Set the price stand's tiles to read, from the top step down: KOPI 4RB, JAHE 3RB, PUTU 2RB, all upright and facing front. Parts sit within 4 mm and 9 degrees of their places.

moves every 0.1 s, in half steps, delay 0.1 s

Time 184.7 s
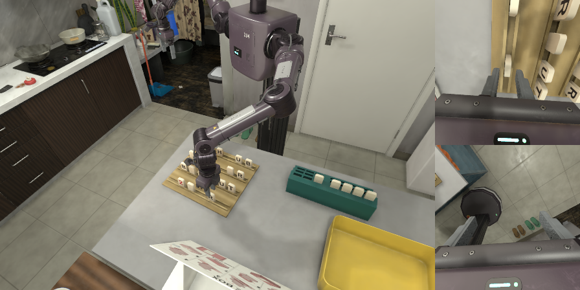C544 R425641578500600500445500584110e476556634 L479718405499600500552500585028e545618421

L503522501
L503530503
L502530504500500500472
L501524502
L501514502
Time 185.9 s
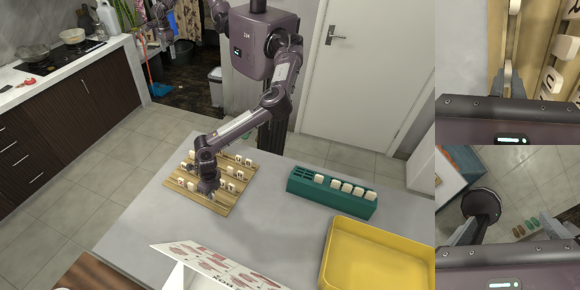C544 R425641578500600500445500584110e476556634 L479726405500600500552500585011e543622423

L504450500
L509442500
L520446504500498500500
L549454506500480500500
L583460508500458500500e582478482
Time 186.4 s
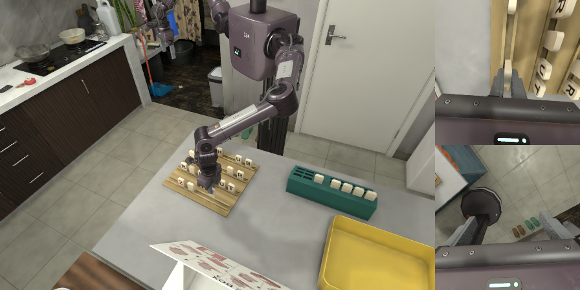C544 R425641578500600500445500584110e476556634 L480717405499600500552500585011e548616420

L614464509500428500500
L633468511502404499500
L640474512502392499500
L638476513502390499500
L638476513502390499500
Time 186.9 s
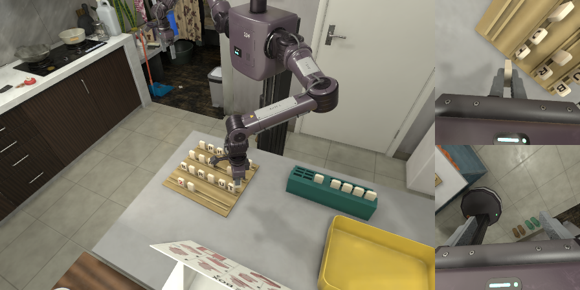C544 R426641578500600500445500584110e476556634 L512706407499600500482500598011e580612419

L638478513502388499500
L636482514500388500500
L638486513500388500500e608480571
L636490512502388499500e597486581
L629496513502388499500e583488585
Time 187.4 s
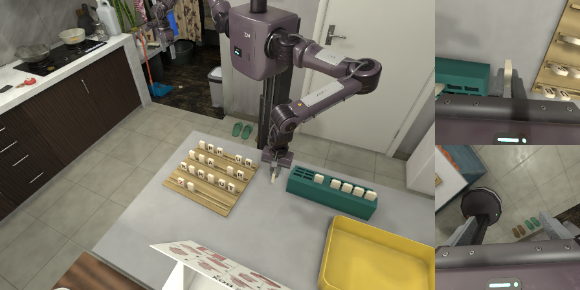C544 R426641578500600500445500584110e475556634 L550701411499600500405499532011e615606435

L616502512502390499500e568488581
L597504510500390500500e547496569
L571506507499394498500e532498549
L551508505501404497500e519506531
L528508503500432500500
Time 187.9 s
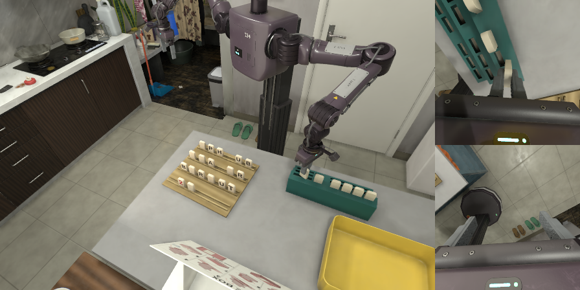C544 R426641578500600500445500584110e475556633 L577701413499600500419499441011e632604455

L514506502500462500500
L505502502500484500500
hold
L501498502
hold
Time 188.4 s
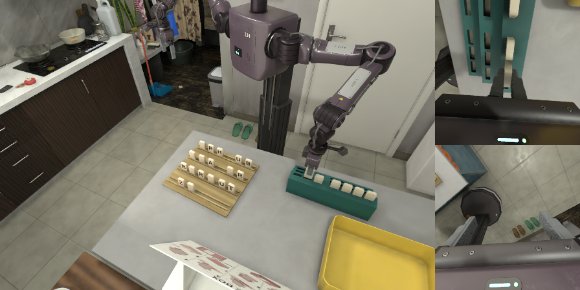C544 R425641578500600500445500584110e475556633 L582703413500600500452500412011e633605458

hold
hold
hold
L499498503
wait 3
L501500502
L501506502
L501508502
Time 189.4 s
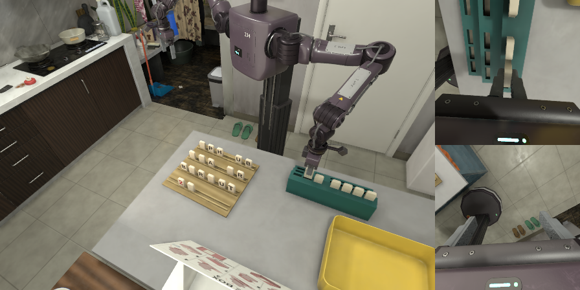C544 R426641578500600500445500584110e475556633 L582703413499600500452500412011e633605458

L501510502
L502510504
L501510502
L501508502
L502510504
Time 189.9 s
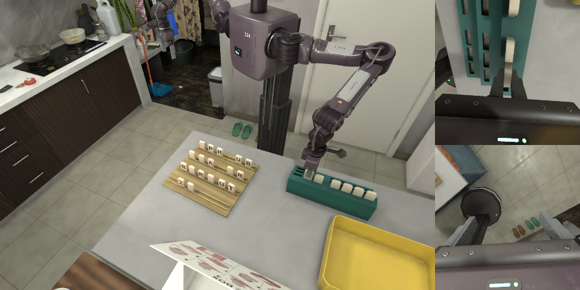C544 R426641578500600500445500584110e475556633 L582706413500600500452500412011e633605457

L502510504
hold
L501500502
hold
hold
L501498502500500500517
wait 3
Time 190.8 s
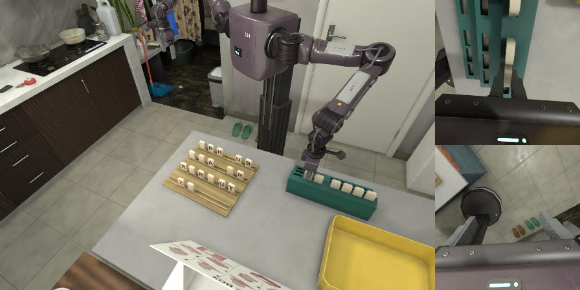C544 R426641578500600500445500584110e475556633 L582708413500600500452500412011e632605456

hold
hold
hold
hold
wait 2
L501484502
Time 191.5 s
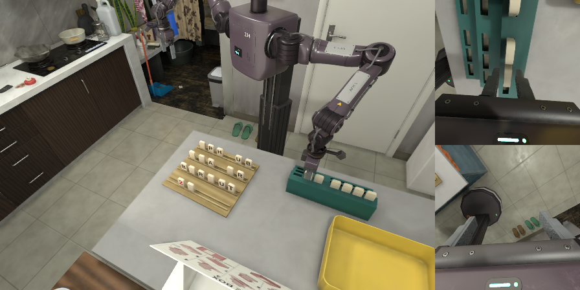C544 R426641578500600500445500584110e475556633 L582708413500600500452500412028e632605456

L501470502
L501464502
L497468503
L480476509500502500500e493486490
L457484516500510500500
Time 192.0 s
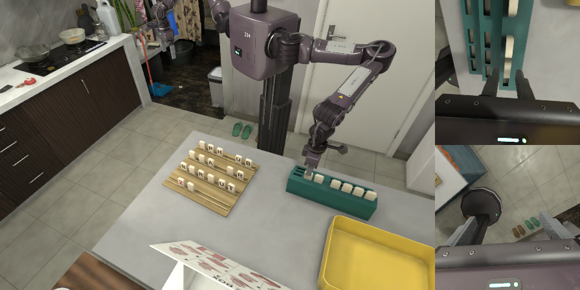C544 R426641578500600500445500584110e475556633 L582701413499600500452500412028e633604458

L422492523500528500500
L393498530500546500500
L375506536500568500500
L369512536500584500500
L367514537500592500500
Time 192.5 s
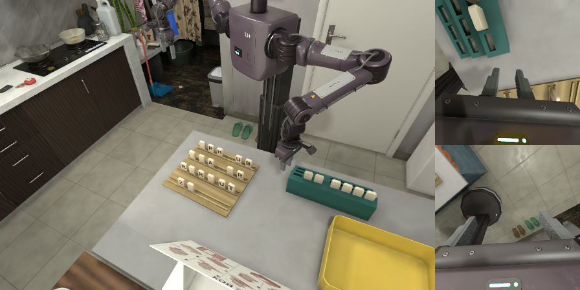C544 R425641578500600500445500584110e475556633 L555700421500600500419500441028e623604443

L368516539498594501500
L369520541498596501500e372528427
L368520539501596502500e362520440
L367518537501596502500
L369518536498596501500
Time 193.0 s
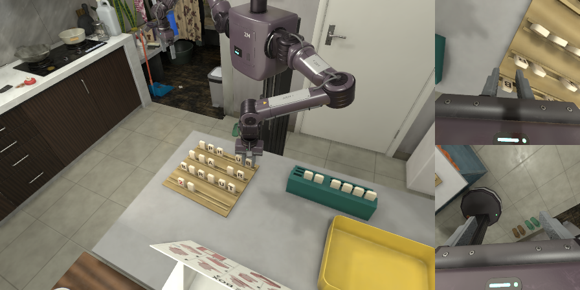C544 R425641578500600500445500584110e475556634 L518706431500600501404500527028e590611421

L368520539498596501500
L368520539501596502500e355510505
L368518539501598502500
L370518538499598503500
L373518539499596503500
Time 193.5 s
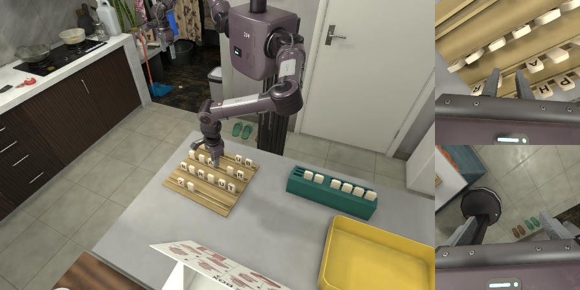C544 R425641578500600500445500584110e475556634 L481712441500600500464500593028e550614420

L378516537498594501500
L391514531500588500500
L406512526501578502500
L431510519499556503500
L455508512499534503500
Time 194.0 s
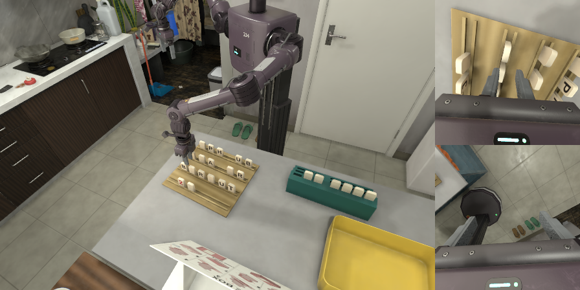C544 R425642578500600500445500584110e476556634 L450716449500600500543500590028e518615436

L478506506501518502500
L493504503
hold
hold
hold
hold
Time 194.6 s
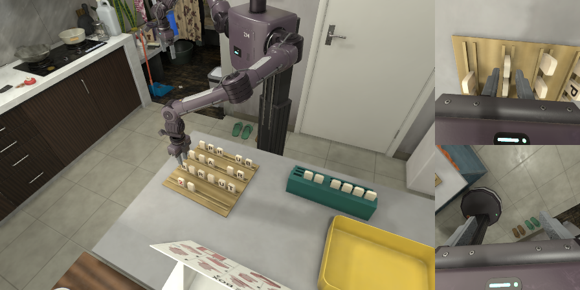C544 R425641578500600500445500584110e476556634 L445718451500600500553500585028e512616442

hold
L505498497
hold
L505498497
hold
hold
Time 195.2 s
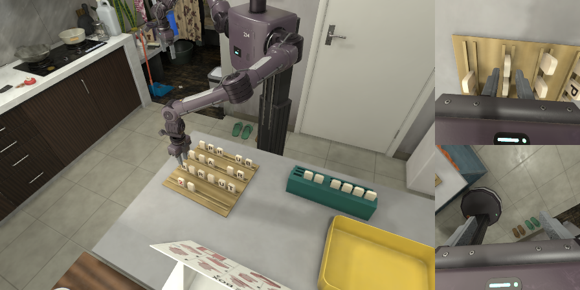C544 R425641578500600500445500584110e476556634 L446718450500600500553500585028e513616441

hold
L502510499
L502522499
L504530500
L503530501500500500472
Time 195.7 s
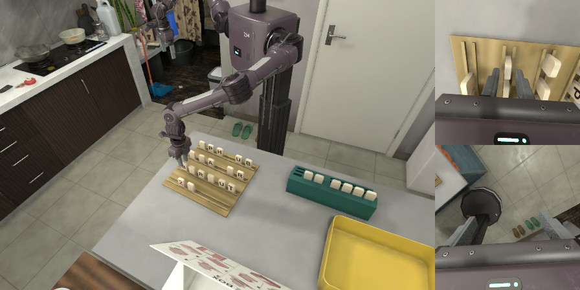C544 R425641578500600500445500584110e476556634 L445721450500600500553500585028e512618442

L502524499
L504516500
hold
hold
hold
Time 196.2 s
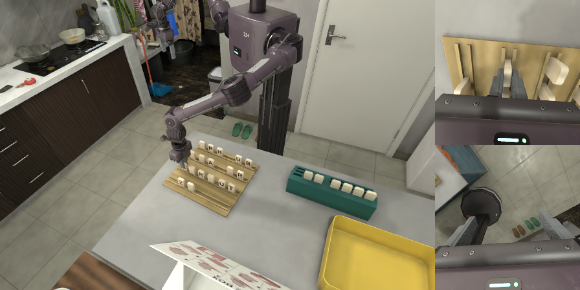C544 R425641578500600500445500584110e476556634 L446726450500600500553500585011e511621444

hold
hold
L502484499
L502466499
L504454500
L506450499500498500500
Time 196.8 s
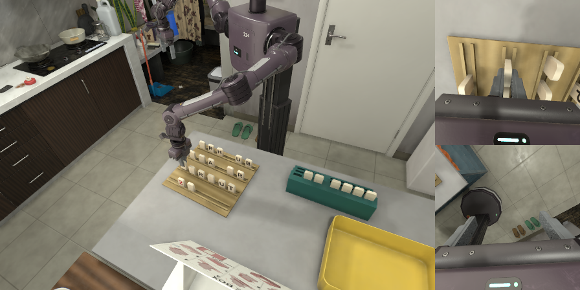C544 R425641578500600500445500584110e476556634 L445723450500600500553500585011e512619443

L508448498500496500500
L514450498500490500500
L541456492500472500500e533474467
L571464482500454500500
L604472472502434499500
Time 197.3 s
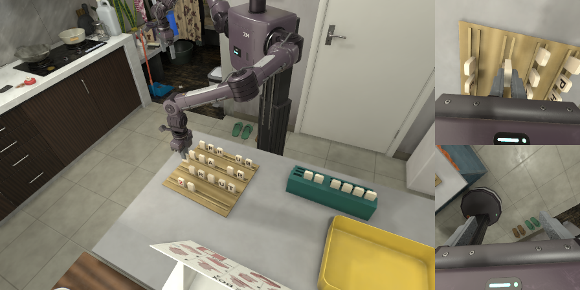C544 R425642578500600500445500584110e476556634 L451709449499600500539501592011e517611436

L624476469502416499500
L634482466502408499500
L636486466500404500500e625494455
L637488467500402500500e626480468
L635488468502404499500
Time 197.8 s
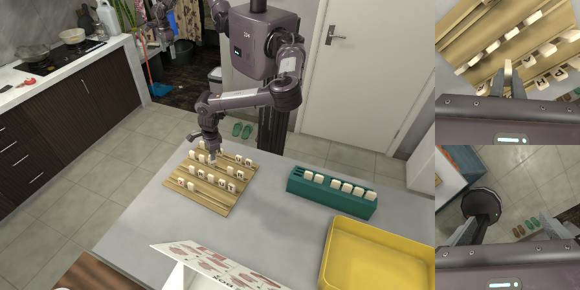C544 R425641578500600500445500584110e475556634 L482704441499600500467500594011e549610420

L635490468501404497500
L635492468501402497500
L637492467502402499500
L636492466500404500500
L635494468500404500500
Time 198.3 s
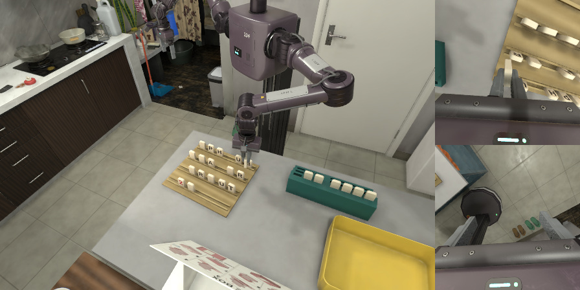C544 R425641578500600500445500584110e475556634 L523701431499600500402499521011e588609421

L635494468502404499500
L633496467501404497500
L626500468499404498500
L614502474500412500500
L596504478500426500500e556494569
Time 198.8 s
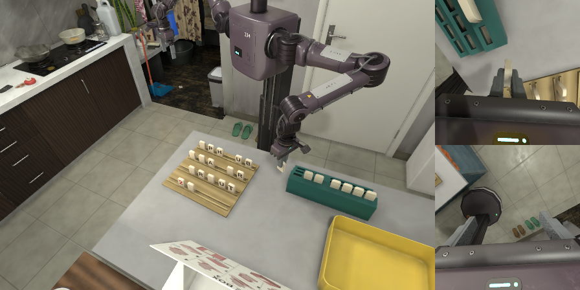C544 R426641578500600500445500584110e475556633 L555700423500600500418500442011e622606441

L572506484499446498500
L548508489499466498500
L528508494500484500500
L513506499500496500500
hold
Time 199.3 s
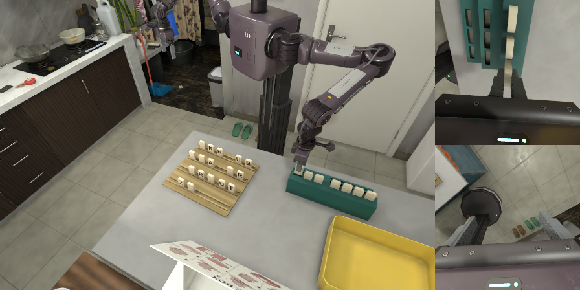C544 R425641578500600500445500584110e475556633 L573702418499600500453500412011e631605454

L501498502500500500500
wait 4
L499500503
hold
L499498503
hold
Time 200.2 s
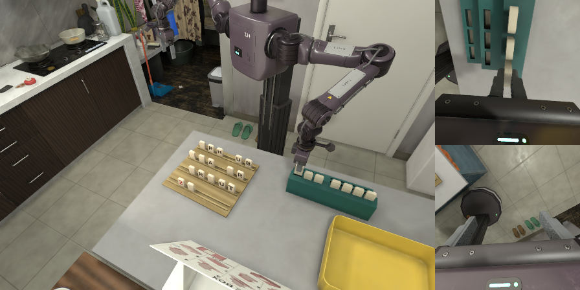C544 R425641578500600500445500584110e475556633 L573703418500600500453500412011e631605454

hold
hold
L501502502
L501506502
L501508502
L501510502
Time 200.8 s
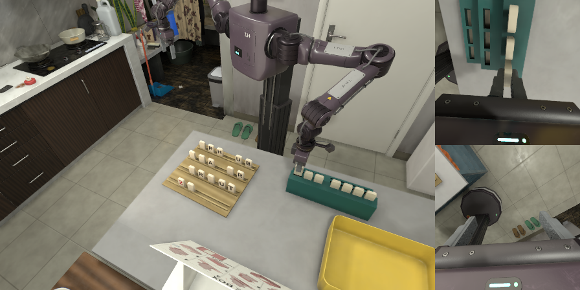C544 R426641578500600500445500584110e475556633 L573703418500600500453500412011e631605453

L502510504
L502510504
L501508502
L501508502
L501510502
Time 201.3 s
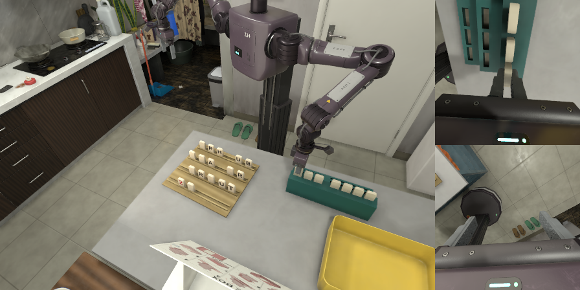C544 R426641578500600500445500584110e475556633 L573706418500600500453500412011e630605452

L501506502
hold
hold
L501498502500500500517
hold
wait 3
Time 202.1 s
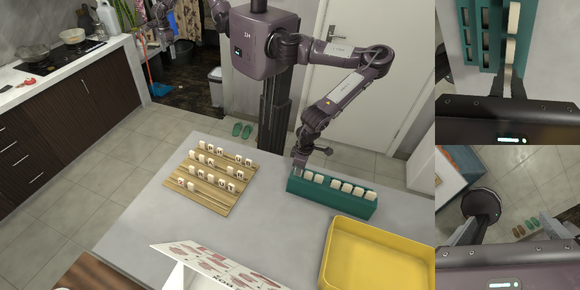C544 R425641578500600500445500584110e475556633 L573708418500600500453500412012e629605451

hold
hold
hold
L503476503
L501454502
L497454503
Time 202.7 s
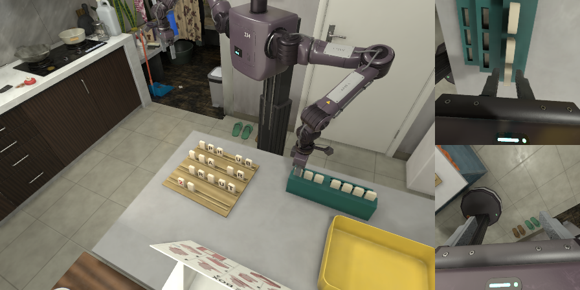C544 R425641578500600500445500584110e475556633 L573706418500600500452500412028e630604452

L488466503
L461480502
L429492500
L396504500
L375510501
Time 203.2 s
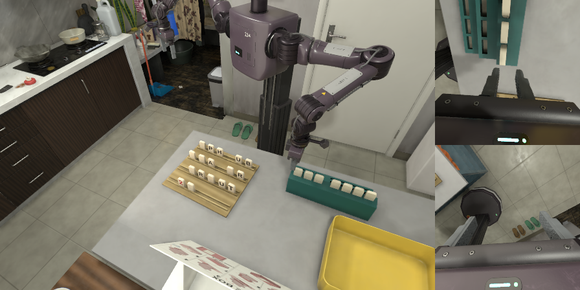C544 R426641578500600500445500584110e475556633 L564698419500600500452500412028e627605447

L365514503500502500500
L363518504
L364522506498502501500
L364524506e364518444
L363524504500504500500e360512459
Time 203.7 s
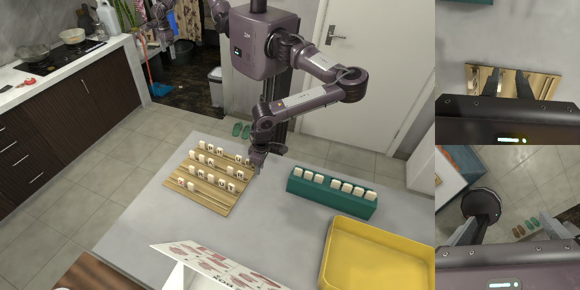C544 R425641578500600500445500584110e475556633 L527703418500600500452500413028e596610424

L362524502e358514475
L363524504499504503500e357520491
L365524503499504503500e364518506
L367522504498504501500
L371522502498504501500
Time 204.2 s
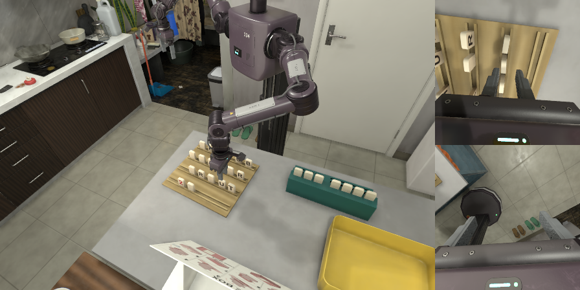C544 R425641578500600500445500584110e475556634 L489710419500600500449500414028e558614418

L385520505
L404518502
L430516501
L454514501
L478510499
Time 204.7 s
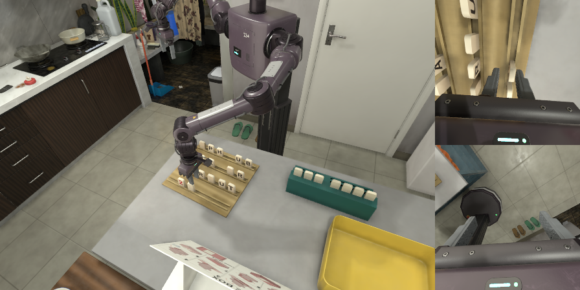C544 R425641578500600500445500584110e476556634 L460716419500600500448500415028e528619429

L493506499
L499502498
hold
hold
hold
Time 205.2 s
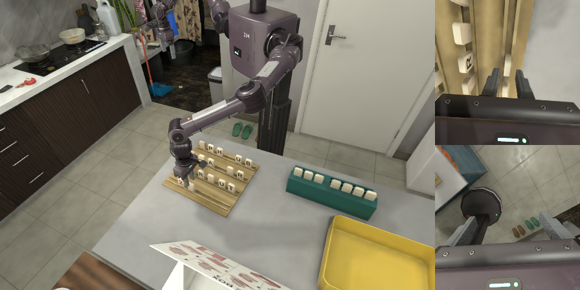C544 R425641578500600500445500584110e476556634 L456718419500600500448500415028e523621433

hold
hold
L506498499
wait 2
L504498500
hold
L504500500
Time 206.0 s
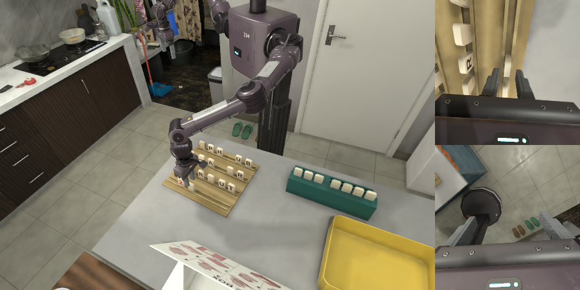C544 R425641578500600500445500584110e476556634 L456718419500600500448500415028e524620432

L503510501500502500500
L503522501
L503528503
L503530501501500502472
L503524501
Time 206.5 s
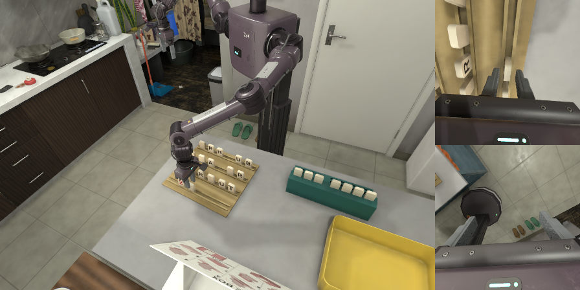C544 R425641578500600500445500584110e476556634 L456722419500600500447500415028e523623434

L504516500500500500500
hold
hold
hold
hold
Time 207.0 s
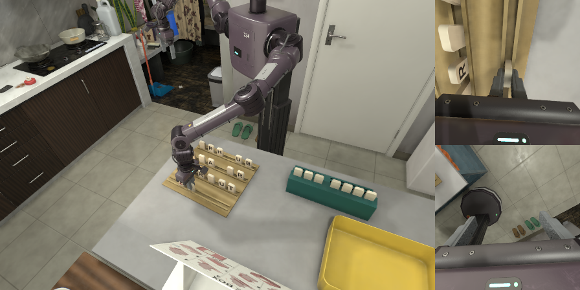C544 R425641578500600500445500584110e476556634 L456726419500600500447500415011e522625435

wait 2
L503482501
L503466503
L505456502
L512454503
L535456510e539472471
